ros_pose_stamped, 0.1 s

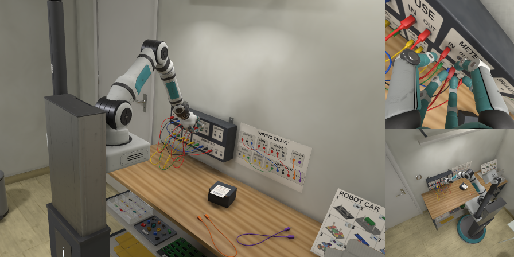R 757 213 1041, 70 7 -71, -13 -97 -22, 51, tips 0 -53 146, 28 -9 147, 22 30 147, 3 11 143, -5 -11 146. Base. Camera -550 -998 1688, 68 65 -34, 71 -70 9
pose: {position: {x: 0.7575, y: 0.2135, z: 1.0413}, orientation: {x: -0.919, y: 0.100, z: -0.373, w: 0.078}}
gripper: {position: 0.0509}
thumb: {thumb_x: 0.0000, thumb_y: -0.0527, thumb_z: 0.1465}
index: {index_x: 0.0275, index_y: -0.0087, index_z: 0.1471}
middle: {middle_x: 0.0216, middle_y: 0.0297, middle_z: 0.1467}
ring: {ring_x: 0.0027, ring_y: 0.0106, ring_z: 0.1431}
little: {little_x: -0.0054, little_y: -0.0106, little_z: 0.1458}
base: {forward: 0.0000, left: 0.0000, turn_left: 0.000}

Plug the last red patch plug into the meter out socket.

pose: {position: {x: 0.7655, y: 0.2138, z: 1.0383}, orientation: {x: -0.917, y: 0.131, z: -0.372, w: 0.063}}
gripper: {position: 0.0357}
thumb: {thumb_x: 0.0000, thumb_y: -0.0527, thumb_z: 0.1464}
index: {index_x: 0.0274, index_y: -0.0086, index_z: 0.1471}
middle: {middle_x: 0.0211, middle_y: 0.0299, middle_z: 0.1474}
ring: {ring_x: 0.0002, ring_y: -0.0038, ring_z: 0.1368}
little: {little_x: 0.0002, little_y: 0.0027, little_z: 0.1407}
base: {forward: -0.0002, left: 0.0000, turn_left: 0.000}
